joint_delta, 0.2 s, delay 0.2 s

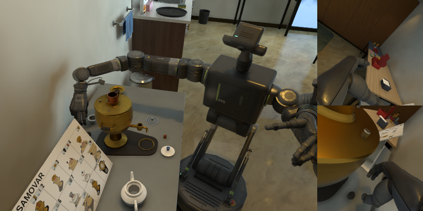R joints 97 74 -89 54 122 -69 -61, 518 -581 142, 0 1 -100, 82 57 0, 46, tips 15 17 124, 24 77 125, 7 77 126, -10 40 66, -21 39 59. L joints 67 46 -8 135 41 -97 117, 492 241 465, 73 -64 -24, -66 -75 -1, 96, tips 15 12 123, 21 -106 124, 4 -106 125, -13 -107 122, -28 -104 102. Torso joints 193. Base. Camera 1093 185 921, -69 -41 -60, -55 83 6

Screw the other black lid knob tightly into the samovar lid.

R438485511452546497396500t500500500i500500500m500500500r500500499l499500499 L498501502501501501500500 B500500500
